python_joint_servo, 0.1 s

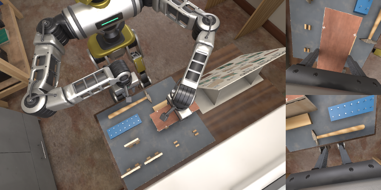R joints 89 29 -89 119 -91 91 90, 340 -60 145, 0 0 -100, 1 -100 0, 36. L joints 89 20 -91 73 -91 88 -37, 527 87 134, 0 -1 -100, -100 0 0, 86. Torso joints 384. Base. Camera 621 -86 806, -33 11 -94, 47 88 -6
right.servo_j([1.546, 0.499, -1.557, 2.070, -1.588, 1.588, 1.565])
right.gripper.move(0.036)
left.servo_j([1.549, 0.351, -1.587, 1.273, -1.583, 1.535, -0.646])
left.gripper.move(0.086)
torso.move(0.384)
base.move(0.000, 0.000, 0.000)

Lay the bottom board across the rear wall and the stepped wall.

left.servo_j([1.541, 0.350, -1.590, 1.271, -1.588, 1.528, -0.647])
left.gripper.move(0.076)
